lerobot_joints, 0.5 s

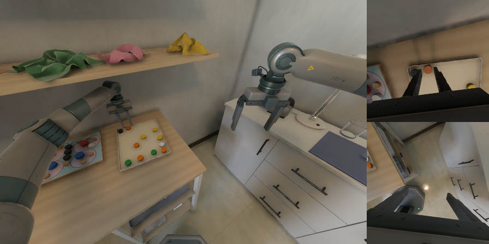R joints 106 53 -88 117 -75 98 -114, 515 -271 240, 0 0 -100, 0 -100 0, 128. L joints 74 38 -66 63 -108 96 -131, 743 384 43, 0 0 -100, 46 -89 0, 39. Torso joints 631. Base. Camera 141 1 585, 76 1 -65, 1 -100 0
{"right_j1.pos": 105.8, "right_j2.pos": 52.7, "right_j3.pos": -88.3, "right_j4.pos": 117.1, "right_j5.pos": -75.0, "right_j6.pos": 98.2, "right_j7.pos": -114.4, "right_grip.pos": 100, "left_j1.pos": 73.6, "left_j2.pos": 38.0, "left_j3.pos": -65.8, "left_j4.pos": 63.4, "left_j5.pos": -107.8, "left_j6.pos": 96.1, "left_j7.pos": -131.1, "left_grip.pos": 31, "t1.pos": 630.7, "forward.pos": 0.0, "left.pos": 0.0, "turn_left.pos": 0.0}

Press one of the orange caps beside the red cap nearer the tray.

{"right_j1.pos": 105.8, "right_j2.pos": 52.7, "right_j3.pos": -88.3, "right_j4.pos": 117.1, "right_j5.pos": -75.0, "right_j6.pos": 98.2, "right_j7.pos": -114.4, "right_grip.pos": 100, "left_j1.pos": 72.4, "left_j2.pos": 38.0, "left_j3.pos": -66.1, "left_j4.pos": 63.3, "left_j5.pos": -108.1, "left_j6.pos": 94.7, "left_j7.pos": -131.2, "left_grip.pos": 31, "t1.pos": 630.7, "forward.pos": 0.0, "left.pos": -0.1, "turn_left.pos": 0.0}
